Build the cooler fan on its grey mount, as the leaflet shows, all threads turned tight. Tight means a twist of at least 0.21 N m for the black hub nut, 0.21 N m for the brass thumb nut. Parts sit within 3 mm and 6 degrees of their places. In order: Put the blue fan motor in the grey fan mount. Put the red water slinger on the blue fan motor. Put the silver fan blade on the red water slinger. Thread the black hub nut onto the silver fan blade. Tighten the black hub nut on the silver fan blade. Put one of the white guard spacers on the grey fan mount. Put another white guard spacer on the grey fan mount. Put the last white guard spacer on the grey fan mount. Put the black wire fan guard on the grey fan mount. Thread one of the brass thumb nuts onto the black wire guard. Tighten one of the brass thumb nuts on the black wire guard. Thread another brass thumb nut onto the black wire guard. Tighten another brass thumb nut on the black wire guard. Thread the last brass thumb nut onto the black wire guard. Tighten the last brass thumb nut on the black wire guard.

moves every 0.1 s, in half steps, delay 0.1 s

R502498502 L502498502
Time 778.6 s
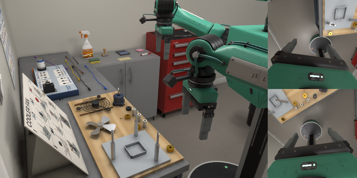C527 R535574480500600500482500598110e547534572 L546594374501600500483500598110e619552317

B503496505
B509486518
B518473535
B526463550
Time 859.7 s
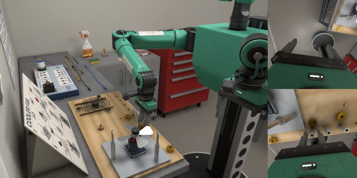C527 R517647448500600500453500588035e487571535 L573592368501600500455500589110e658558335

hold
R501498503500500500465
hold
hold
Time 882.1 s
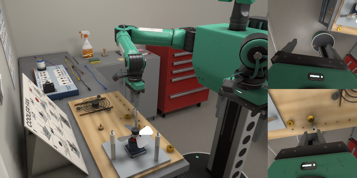C527 R504635473500600500453500588035e488568564 L573591368501600500455500589110e658558335

hold
hold
hold
R499510502500502500500
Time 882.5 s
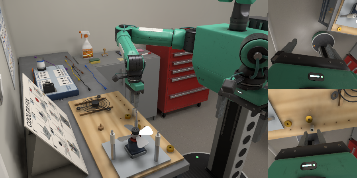C527 R504636473500600500453500588035e488567564 L573592368501600500455500589110e658558335

R500524500
R500536500
R500538500
R501536503
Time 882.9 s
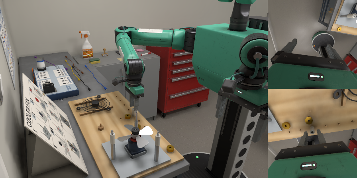C527 R504642472500600500454500589035e488571563 L573592368501600500455500589110e658558335

R501526503
R501514503
R502504501
hold
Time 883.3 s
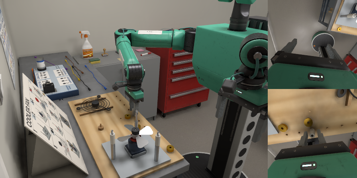C527 R504646472500600500454500589035e488573563 L573592368501600500455500589110e658558335

R501498503500500500465
R501498503
hold
hold
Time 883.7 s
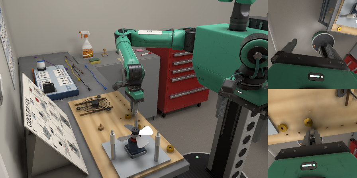C527 R504646472500600500454500589017e488573563 L573592368501600500455500589110e658558335

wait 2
R501482503
R500460500
R503434488
R504420474
